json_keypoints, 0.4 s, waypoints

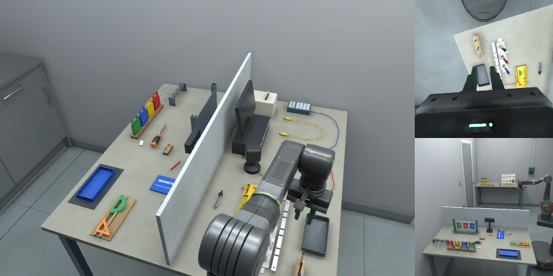R 487 -12 347, -1 1 -100, -10 100 1, 26. Base. Camera -151 -155 1162, 62 46 -64, 57 -82 -4
{"arm": {"points": [488.1, -13.7, 467.3, 489.3, -34.9, 347.0, 484.9, 10.5, 347.7]}, "base": [0.0, 0.0, 0.000]}

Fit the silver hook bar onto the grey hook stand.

{"arm": {"points": [622.9, 7.9, 401.6, 623.3, 1.2, 279.6, 614.0, 45.4, 285.7]}}
